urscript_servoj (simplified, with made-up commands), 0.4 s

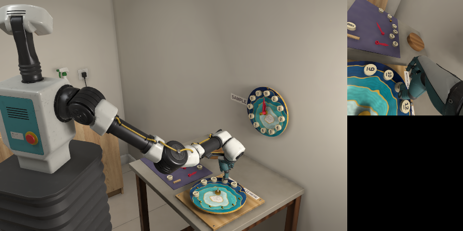R joints 17 48 60 75 -61 -56, 441 -555 853, 0 0 -100, 91 42 0, 24, tips 15 19 109, 17 73 107, 7 43 74, -10 41 66, -21 39 60. Torso joints 439. Base. Camera -821 -797 1729, 85 32 -41, 34 -94 -4
servoj([0.2912, 0.8324, 1.0424, 1.3096, -1.0728, -0.9718])
rq_move(191)
set_thumb([0.015, 0.019, 0.109])
set_index([0.017, 0.073, 0.107])
set_middle([0.007, 0.043, 0.074])
set_ring([-0.010, 0.041, 0.066])
set_little([-0.021, 0.039, 0.060])
set_torso([0.439])
set_base([0.000, 0.000, 0.0000])

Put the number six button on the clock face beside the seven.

servoj([0.3506, 0.6854, 1.1318, 1.0956, -1.0951, -0.8301])
rq_move(196)
set_thumb([0.016, 0.021, 0.107])
set_middle([0.007, 0.043, 0.075])
set_base([0.000, 0.000, -0.0004])
